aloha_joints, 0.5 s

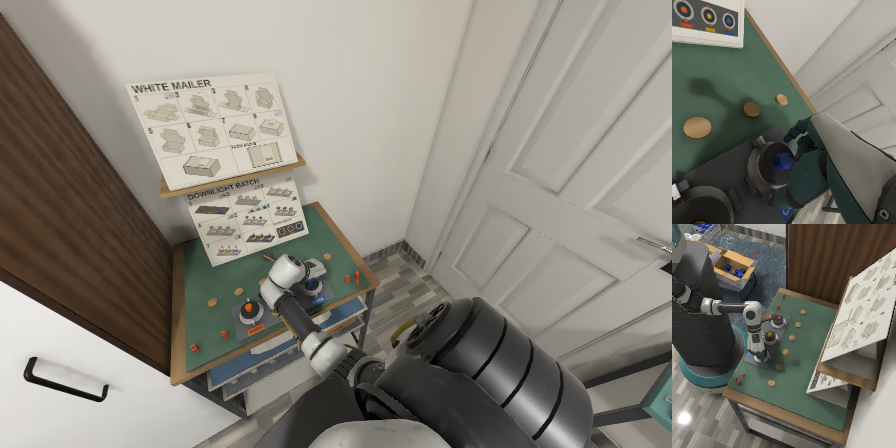R joints 13 -3 82 -39 -86 77, 454 -311 53, 0 1 -100, 23 -97 -1, 49, tips 14 3 124, 16 90 125, 7 44 69, -10 41 61, -22 40 56. Torso joints 443. Base. Head -43 42. Camera 53 -60 753, 54 -51 -67, -68 -73 0
[0.224, -0.049, 1.427, -0.672, -1.495, 1.342, 0.51, 0.014, 0.003, 0.124, 0.016, 0.090, 0.125, 0.007, 0.044, 0.069, -0.010, 0.041, 0.061, -0.022, 0.040, 0.056, 0.443, 0.000, 0.000, 0.000, -0.749, 0.732]

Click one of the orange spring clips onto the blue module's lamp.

[0.230, -0.051, 1.473, -0.673, -1.537, 1.309, 0.50, 0.015, 0.003, 0.124, 0.016, 0.091, 0.125, 0.007, 0.044, 0.074, -0.010, 0.041, 0.064, -0.021, 0.039, 0.059, 0.443, 0.000, 0.000, 0.000, -0.748, 0.732]
